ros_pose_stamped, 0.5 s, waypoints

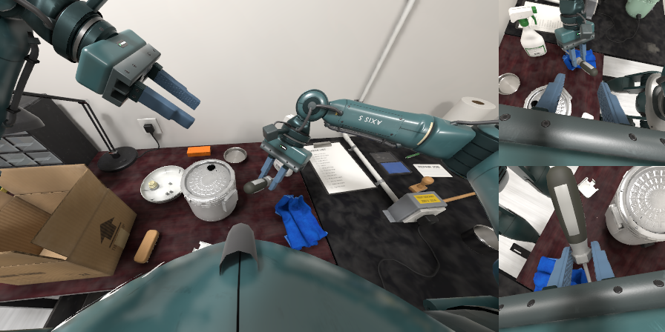R 377 -64 223, -29 42 -86, 73 68 8, 28. L 373 88 435, 1 -71 -71, -100 -1 -1, 50. Base. Head -2 47. Camera 109 -4 577, 68 -3 -74, -4 -100 0
right_pose: {position: {x: 0.3766, y: -0.0641, z: 0.2231}, orientation: {x: -0.377, y: -0.888, z: -0.139, w: 0.224}}
right_gripper: {position: 0.0279}
left_pose: {position: {x: 0.3726, y: 0.0875, z: 0.4345}, orientation: {x: 0.655, y: -0.652, z: 0.273, w: 0.267}}
left_gripper: {position: 0.0501}
base: {forward: 0.0000, left: 0.0000, turn_left: 0.000}
head: {pan: -0.044, tilt: 0.827}

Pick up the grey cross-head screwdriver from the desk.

right_pose: {position: {x: 0.3741, y: -0.0533, z: 0.2589}, orientation: {x: -0.521, y: -0.793, z: -0.176, w: 0.262}}
right_gripper: {position: 0.0000}
left_pose: {position: {x: 0.3725, y: 0.0877, z: 0.4343}, orientation: {x: 0.655, y: -0.652, z: 0.273, w: 0.267}}
base: {forward: -0.0001, left: 0.0000, turn_left: 0.000}
